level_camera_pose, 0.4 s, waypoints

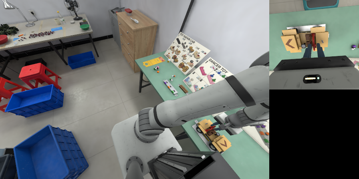R 536 637 128, 1 100 0, -43 0 90, 19. Base. Camera 757, 0 83 56, 100 0 0
R634659282501600500457500590019 B500500500

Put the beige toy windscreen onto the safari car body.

R630653296501600500422501563019
